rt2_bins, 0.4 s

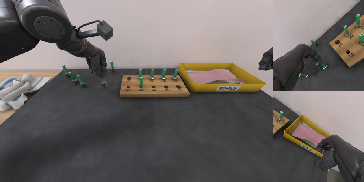R 521 -419 158, 0 0 -100, 100 -5 0, 31, tips 15 24 124, 21 70 125, 4 70 125, -13 71 122, -28 72 109. L 594 142 95, 0 0 -100, -100 10 0, 4, tips 16 -36 124, 21 -55 125, 4 -56 126, -13 -50 121, -28 -52 109. Base. Head 0 22. Camera 275 -1 302, 73 0 -69, 0 -100 0

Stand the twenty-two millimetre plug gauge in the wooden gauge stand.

0 128 128 128 128 128 128 172 128 128 128 128 128 128 128 128 128 128 128 128 128 128 128 128 128 132 128 128 128 255 128 127 128 128 129 128 128 129 127 128 128 128 128 128 128 128 128 128 128 128
